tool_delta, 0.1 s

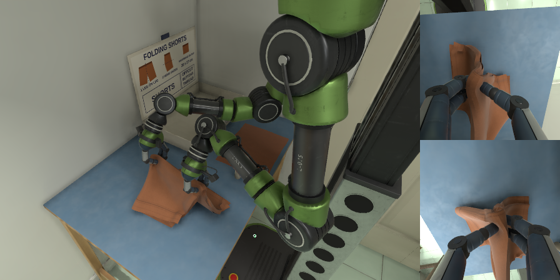R -191 663 643, -2 100 -3, 65 3 76, 1, tips 0 6 139, 12 24 146, -12 24 146. L -38 664 514, -2 100 -3, -65 -3 -76, 3, tips 0 -9 140, 12 -29 145, -12 -28 145. Base. Camera 822, 1 65 76, 100 -2 0

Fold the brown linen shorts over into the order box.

R526515465503501510499t500515491i500478492m500479493 L473502466497499511497t500484488i500519495m500519495 B500500500
